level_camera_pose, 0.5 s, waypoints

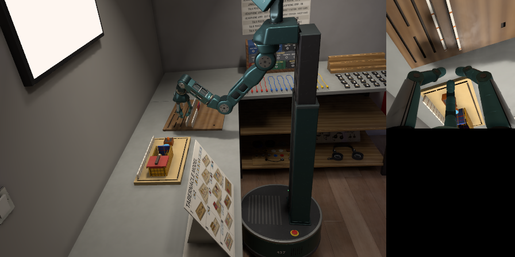R -159 873 1760, 0 100 -2, 53 -2 -84, 24, tips 0 -20 152, 18 10 153, -17 10 152. Base. Camera 992, -6 48 87, 99 11 0
R460718690500600498553498416024t500500500i500500500m500500500 B500500500

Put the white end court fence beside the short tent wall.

R471730704500600500534500406025t500499500i500500499
